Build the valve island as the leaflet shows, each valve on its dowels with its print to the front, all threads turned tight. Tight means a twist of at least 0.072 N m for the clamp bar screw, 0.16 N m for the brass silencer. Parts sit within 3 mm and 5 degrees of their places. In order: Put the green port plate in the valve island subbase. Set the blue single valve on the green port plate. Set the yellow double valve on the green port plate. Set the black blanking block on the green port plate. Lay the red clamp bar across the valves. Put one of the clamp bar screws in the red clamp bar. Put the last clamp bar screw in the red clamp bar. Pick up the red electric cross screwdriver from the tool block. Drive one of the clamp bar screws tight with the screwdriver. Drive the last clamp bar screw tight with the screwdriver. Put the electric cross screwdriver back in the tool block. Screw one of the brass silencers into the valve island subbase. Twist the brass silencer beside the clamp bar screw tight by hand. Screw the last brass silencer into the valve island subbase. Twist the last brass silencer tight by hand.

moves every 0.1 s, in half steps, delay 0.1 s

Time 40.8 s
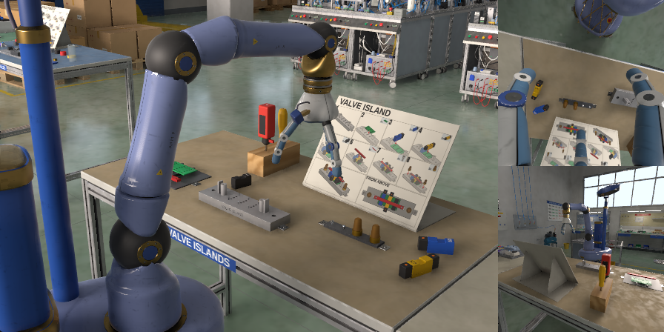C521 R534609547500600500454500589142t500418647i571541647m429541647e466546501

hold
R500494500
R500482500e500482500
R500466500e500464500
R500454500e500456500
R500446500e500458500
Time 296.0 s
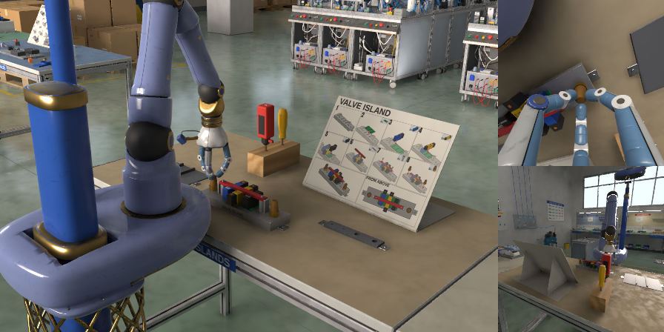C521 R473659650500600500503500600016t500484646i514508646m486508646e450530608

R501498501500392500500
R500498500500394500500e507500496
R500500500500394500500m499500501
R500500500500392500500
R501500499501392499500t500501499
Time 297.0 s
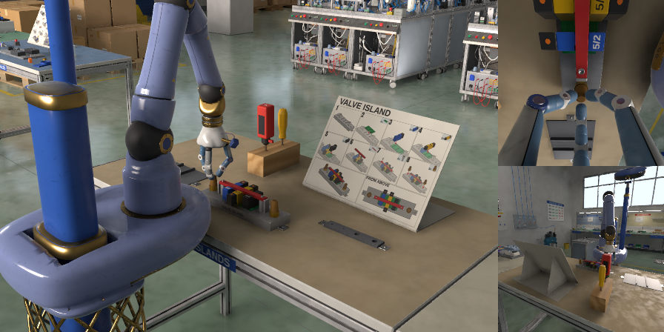C521 R473659650499600500410499457016t500485645i514508646m486509646e457530605

R500506500500472500500t500499501i501500500
R499502499
R499500499500500500500
Rt500499500
Ri496498500m503498500
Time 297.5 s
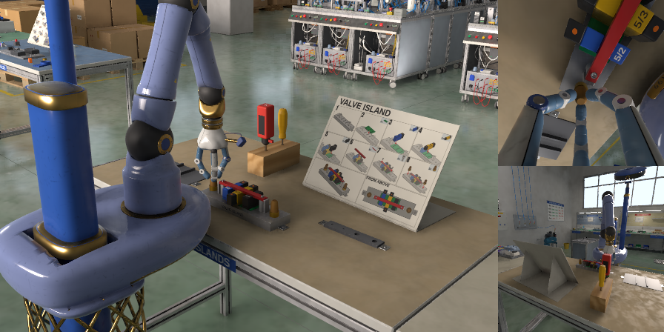C521 R473660650499600500421499439017t500482646i514508647m486508646e458530605

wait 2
Rt500502500i497499499m502499499
Rt500507497i491495495m508495495
Rt500512495i485492491m514492492
Rt500512494i483490489m516491490
Rt500509496i486492492m513493493
Rt500508496i488493493m511494494
hold
R501498501500530500500
R501498501500574500500
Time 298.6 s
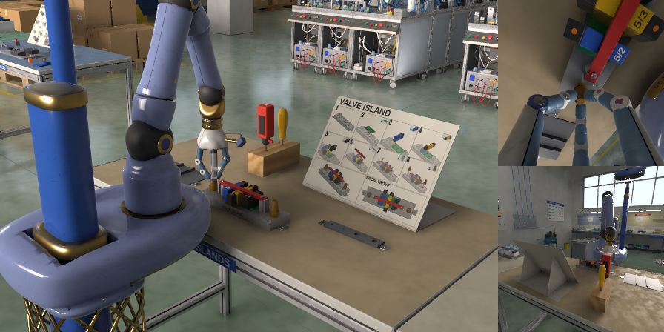C521 R473660650499600500416499446013t500485646i513507646m488507646e458530606

R500500500500602500500i486493492m512493493
R500500500500610500500t500510495i484492491m514491492
R500498500500610500500t500512494i482491489m515490490e479500510
R500498500500610500500m516490490
R500500500500610500500i482491489
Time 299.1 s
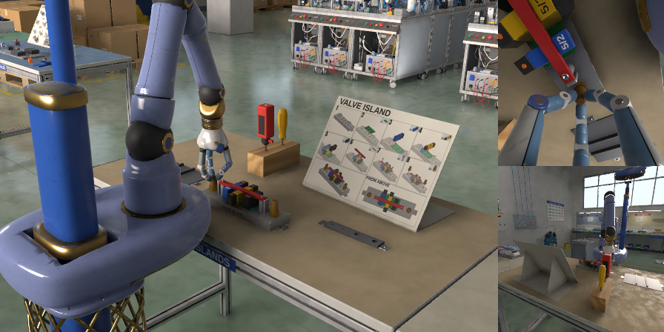C521 R473660650500600500410500544013t500485646i513507646m488507645e453530608

R500498500500610500500
R500498500500610500500
R499500499500610503500
R499498499500608503500
R499498499500610500500
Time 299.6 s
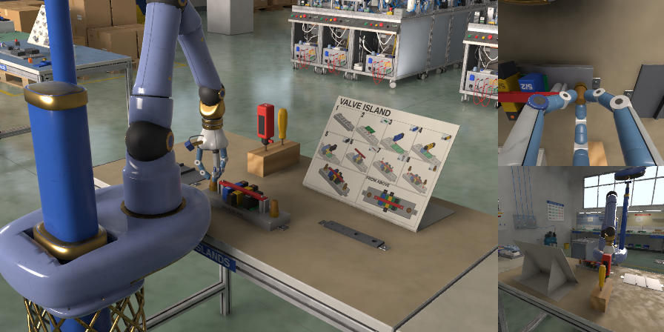C521 R473660650499600500494500600013t500485645i512507646m488507646e450530610

R497498500500610500500e476502510
R497498500499610501500
R497500500499610501500
R497500500500612500500
R497498500500610500500
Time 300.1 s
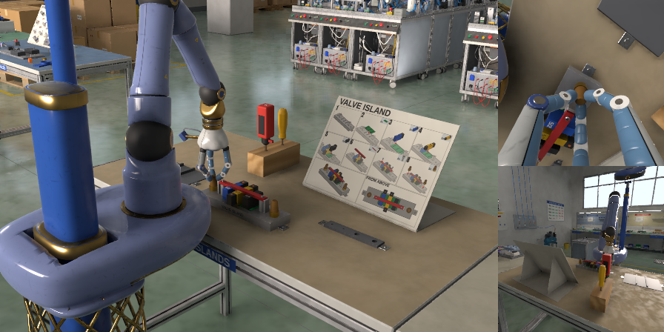C521 R473660650500600500584500554013t500485645i512507646m488507646e444531613

R497498500500610500500
R497500500500610500500
R496500501501610501500e472506514
R496500501501610501500
R496500501499610501500
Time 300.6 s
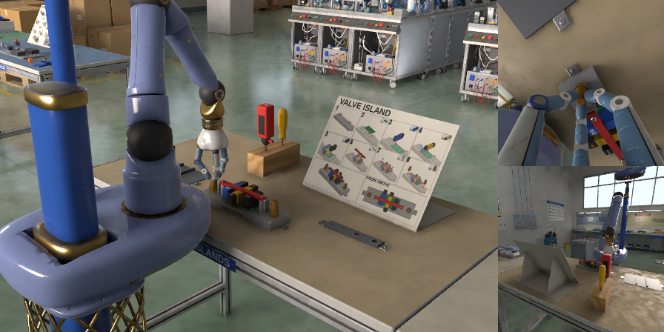C521 R473661650500600500588500453013t500486645i512508646m488508646e437532616

R497500500499610501500
R497500500500610500500
R497500503500580500500
R497500503500534500500
hold
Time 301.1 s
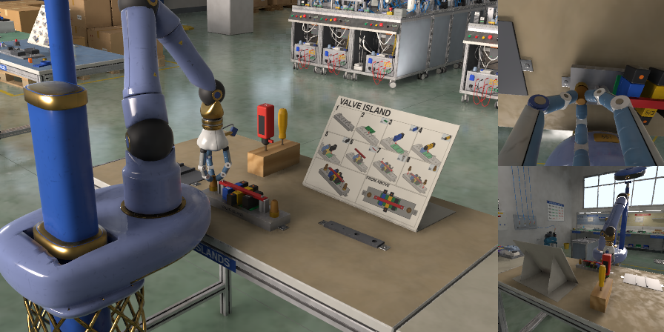C521 R473661650500600500529500404013t500486645i513508646m488508646e431535619

hold
R500500500500500500500
hold
Ri481491488m516489489
hold
R500500500500500500500
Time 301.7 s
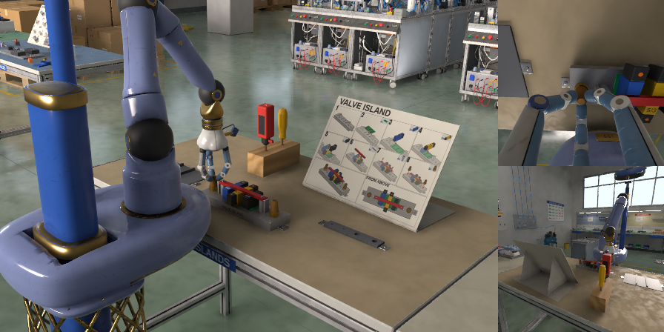C521 R473661650500600500528500404013t500486645i512508646m488508645e431535619

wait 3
Rt500510495i483492490m515491491
Rt500505498i492496496m507496496
Rt500499500i500500501m500500501
R499496501500484500500i501500500m499500500
R499492501500464500500t500499500i501500500m499500500
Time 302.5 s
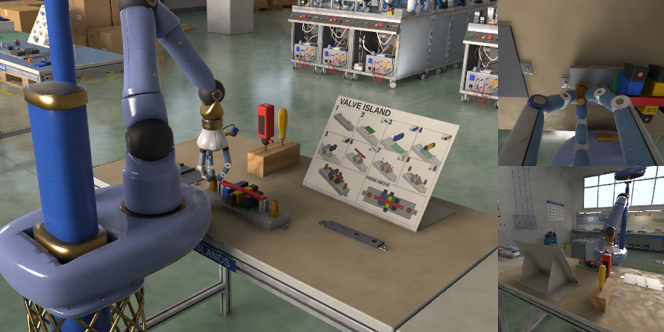C521 R473660650500600500533500406016t500484646i514509647m487508646e431534619

R499494501500438500500
R499496501500410500500
R500498500500396500500t500501500i499499499
R500498500500392500500i498499499
R500498500500392500500i498499499m501500499
